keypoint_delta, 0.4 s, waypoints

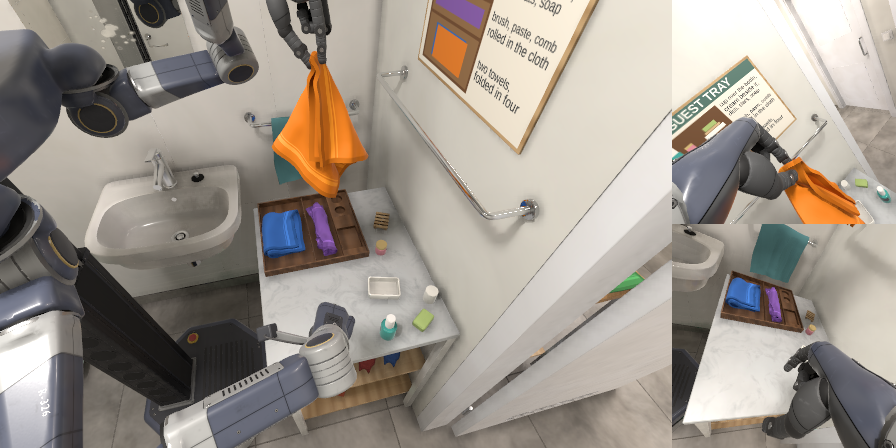R -40 660 279, -19 98 5, 24 0 97, 47, tips 15 4 125, 15 89 125, 7 43 74, -10 40 66, -22 39 59. L -30 187 520, 34 93 -11, -92 35 15, 0, tips 17 -34 125, 17 -52 126, 7 -45 63, -10 -43 56, -22 -42 51. Base. Camera 850, -1 74 67, 100 1 0

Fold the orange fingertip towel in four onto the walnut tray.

R512491518500500502491500495t500500500i500500500m500500500r500500499l501500499 L484536497479504499477507490t499487496i502512495m500500500r500500500l501500501 B500500500
